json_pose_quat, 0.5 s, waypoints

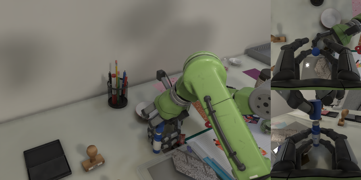R 462 -185 43, 21 95 -24, 98 -21 1, 19, tips 19 -17 146, 18 18 146, -18 17 146, -18 -15 146. L 473 -187 130, 35 -35 -87, -71 -71 0, 37, tips 18 27 147, 18 -27 147, -18 -17 145, -18 18 145. Camera 422 312 566, 20 -80 -56, -96 -26 3
{"right": {"position": [0.462, -0.185, 0.043], "rotation": [0.385, -0.612, -0.495, -0.482], "gripper": 0.019, "thumb": [0.019, -0.017, 0.146], "index": [0.018, 0.018, 0.146], "middle": [-0.018, 0.017, 0.146], "ring": [-0.018, -0.015, 0.146]}, "left": {"position": [0.473, -0.187, 0.130], "rotation": [0.099, 0.892, -0.370, 0.239], "gripper": 0.037, "thumb": [0.018, 0.027, 0.147], "index": [0.018, -0.027, 0.147], "middle": [-0.018, -0.017, 0.145], "ring": [-0.018, 0.018, 0.145]}}

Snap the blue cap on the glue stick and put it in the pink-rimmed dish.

{"right": {"gripper": 0.004, "thumb": [0.018, 0.002, 0.138], "index": [0.018, -0.009, 0.134], "middle": [-0.018, -0.009, 0.134], "ring": [-0.018, 0.008, 0.134]}, "left": {"position": [0.474, -0.186, 0.121], "thumb": [0.018, 0.026, 0.147], "middle": [-0.018, -0.004, 0.139], "ring": [-0.018, 0.003, 0.139]}}
